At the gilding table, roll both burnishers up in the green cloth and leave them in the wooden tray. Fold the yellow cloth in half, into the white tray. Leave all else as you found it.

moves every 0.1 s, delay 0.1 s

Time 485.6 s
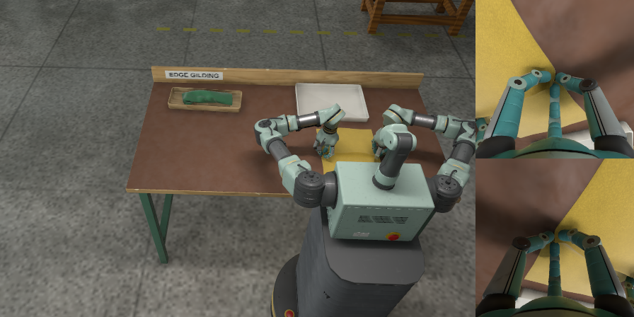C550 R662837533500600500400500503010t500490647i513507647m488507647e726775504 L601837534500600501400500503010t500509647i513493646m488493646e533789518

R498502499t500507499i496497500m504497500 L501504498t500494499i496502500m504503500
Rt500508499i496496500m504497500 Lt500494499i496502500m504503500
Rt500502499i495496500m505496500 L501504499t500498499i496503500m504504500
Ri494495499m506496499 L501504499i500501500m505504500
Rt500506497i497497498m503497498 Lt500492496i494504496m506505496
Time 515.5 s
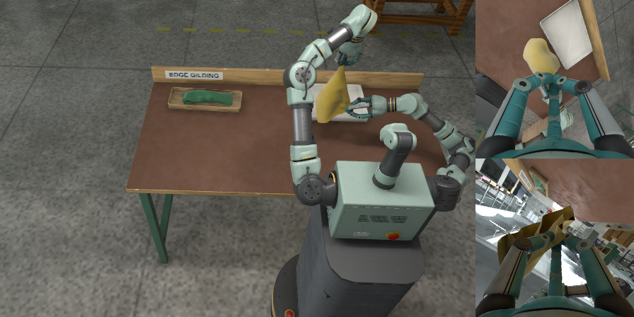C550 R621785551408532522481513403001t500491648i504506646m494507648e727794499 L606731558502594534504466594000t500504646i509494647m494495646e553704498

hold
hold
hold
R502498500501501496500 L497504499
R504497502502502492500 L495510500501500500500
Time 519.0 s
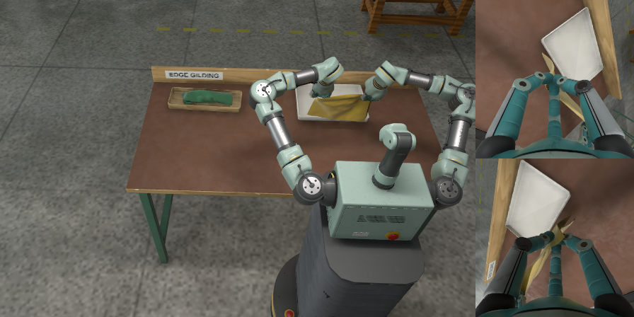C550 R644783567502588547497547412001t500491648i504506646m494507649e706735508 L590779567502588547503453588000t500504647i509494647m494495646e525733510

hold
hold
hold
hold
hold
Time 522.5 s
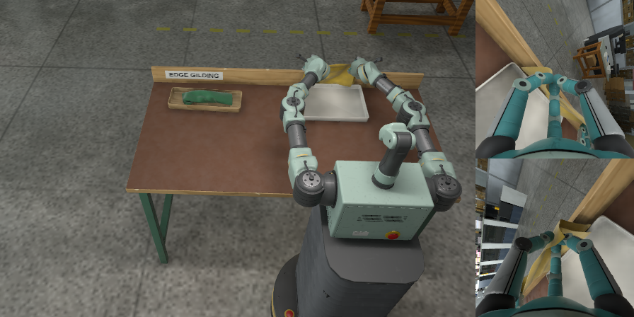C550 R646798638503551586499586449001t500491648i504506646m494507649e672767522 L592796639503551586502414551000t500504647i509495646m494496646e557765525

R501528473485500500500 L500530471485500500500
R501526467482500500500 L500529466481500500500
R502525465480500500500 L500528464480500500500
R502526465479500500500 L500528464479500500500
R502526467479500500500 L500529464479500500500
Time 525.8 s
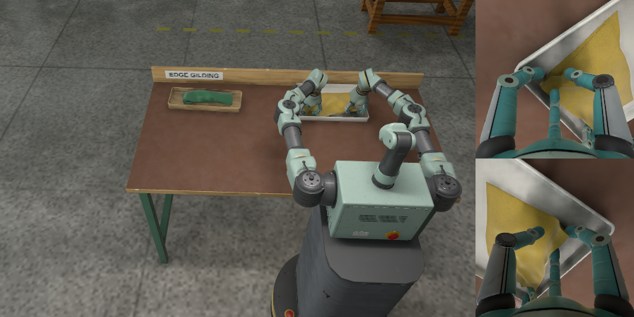C550 R646832601501597525497525403039t500473647i524514647m476514646e674770522 L591832599501597524503476597039t500527647i524486647m476486647e552769525

R508467477 L494466487
R513468466 L490466474
R518470456 L487469461
R523472447 L483472450
R526473442 L482474444
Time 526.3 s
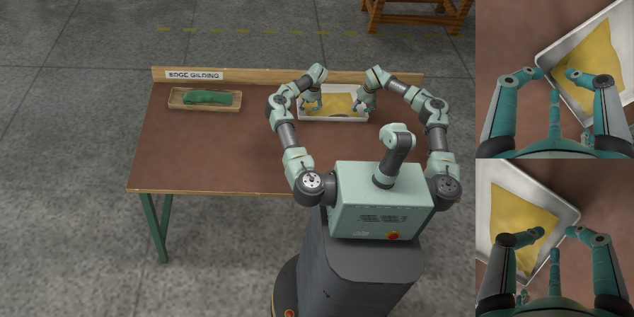C550 R649820591501597525497525403039t500473647i524514647m476514646e691762519 L587820593501597524503476597039t500527647i524486647m476486647e542760523

R526475442 L482476443
R524477446 L484478446
R520482457 L487482457
R514486469 L490487469
R508492482 L494493483
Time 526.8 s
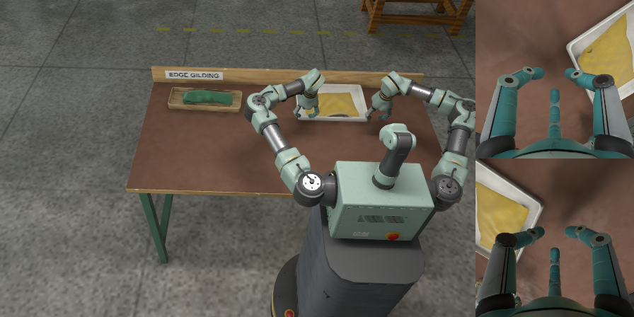C550 R659811569501597526497526403039t500473647i524514647m476514646e714754510 L580810571501597525503475597039t500527647i524486647m476486647e522753514

hold
L500498497
hold
hold
hold
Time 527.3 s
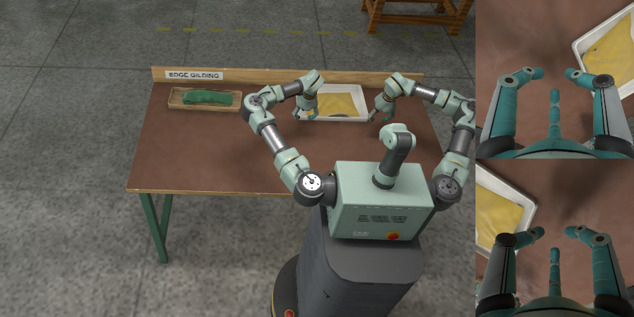C550 R661809565501597525497525403039t500473647i524514647m476514646e717753508 L578809567501597524503476597039t500527647i524486647m476486647e519752513

hold
hold
hold
hold
hold
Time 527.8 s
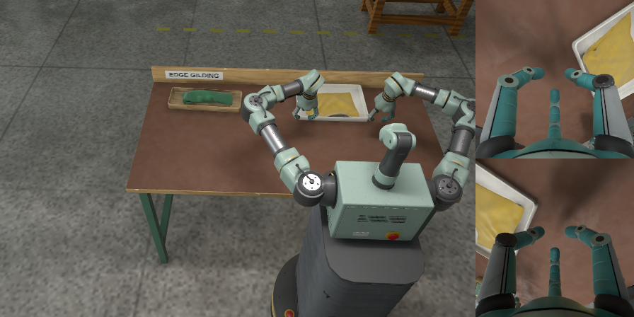C550 R661809565501597525497525403039t500473647i524514647m476514646e717753508 L578809567501597524503476597039t500527647i524486647m476486647e519752513

hold
hold
hold
hold
hold
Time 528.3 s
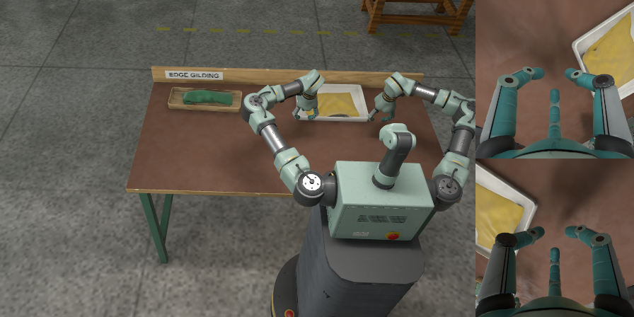C550 R661809565501597525497525403039t500473647i524514647m476514646e717753508 L578809567501597524503476597039t500527647i524486647m476486647e519752513

done
